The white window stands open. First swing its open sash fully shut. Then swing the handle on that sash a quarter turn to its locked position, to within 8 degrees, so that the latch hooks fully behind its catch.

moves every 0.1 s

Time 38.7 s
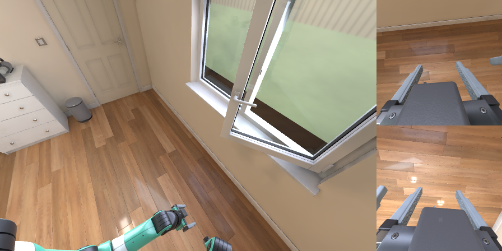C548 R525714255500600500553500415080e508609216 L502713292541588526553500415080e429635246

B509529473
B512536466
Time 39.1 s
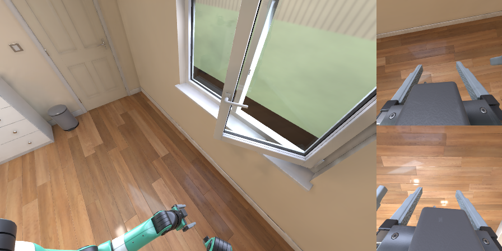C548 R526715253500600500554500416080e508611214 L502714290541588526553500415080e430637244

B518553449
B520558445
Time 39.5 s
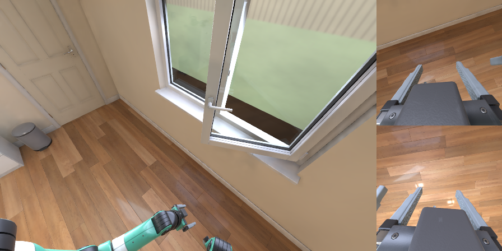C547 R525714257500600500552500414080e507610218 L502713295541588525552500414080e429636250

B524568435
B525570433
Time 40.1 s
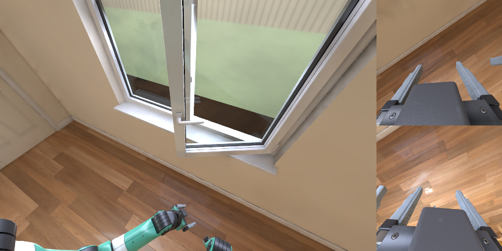C547 R525714257500600500552500414080e506609217 L502713294541588525552500414080e428635250

B524568434
B524565437
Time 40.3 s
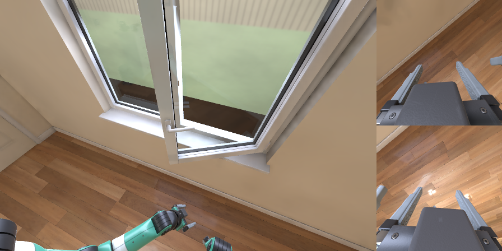C548 R523716255500600500552500414080e504612216 L500716292541588525551500414080e427638248

B522562440
B520558444
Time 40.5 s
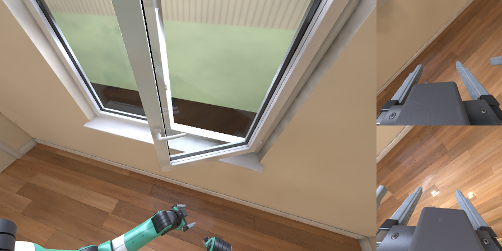C548 R525714255500600500552500415080e507610215 L502713292541588525552500415080e429636247

B518554449
B516548454
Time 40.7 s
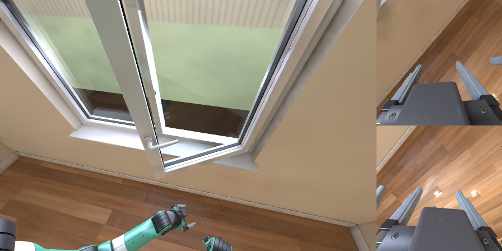C548 R524719257500600500554500416080e506614217 L501718294540588526553500415080e428640248

B514542460
B512536465
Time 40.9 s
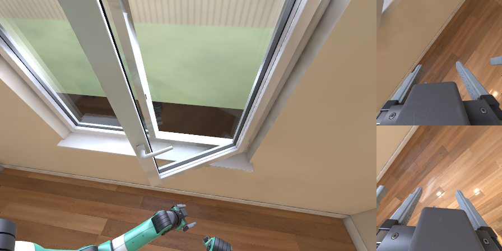C548 R527715254500600500554500416080e510611214 L503714291540588526554500416080e431637244

B510530472
B507523478
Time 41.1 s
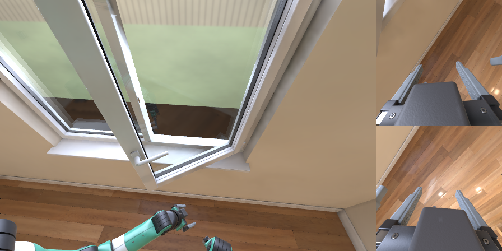C548 R529712255500600500554500416080e512607215 L506711292540588526554500416080e434633245

B505516485
B502508492
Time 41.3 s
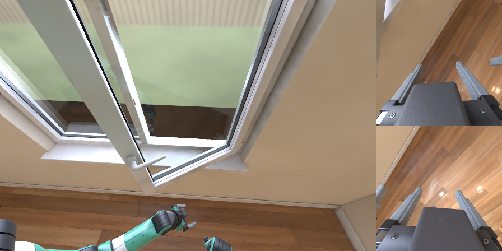C547 R523713253500600500554500416080e506609214 L499712290540588526554500416080e427635244

hold
hold
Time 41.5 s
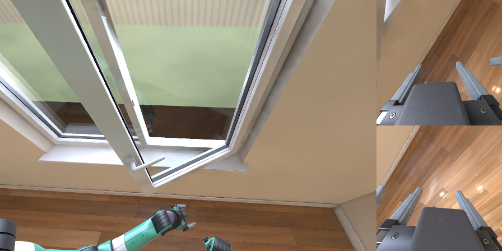C547 R523713253500600500554500416080e506609213 L499712290540588526554500416080e427635243

hold
hold
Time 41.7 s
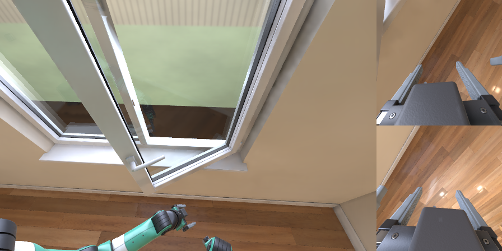C547 R523713253500600500554500416080e506609213 L499712290540588526554500416080e427635243

L501499500500500499500
L503496500501498494500
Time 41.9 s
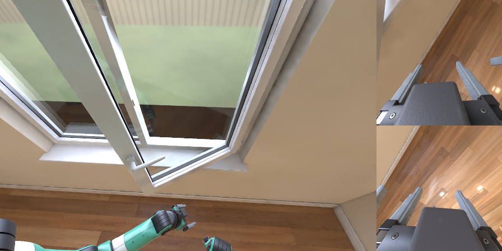C547 R523713253500600500554500416080e506609213 L500712290541587526554500416080e427635243

L506492500502496488500
L508486500504494480500
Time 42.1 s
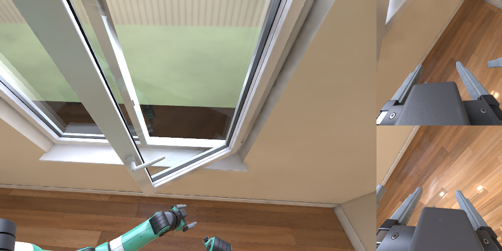C547 R523713253500600500554500416080e506609213 L501711290546584528556497417080e426635242

L509480503506492475500
L506474507507489471500
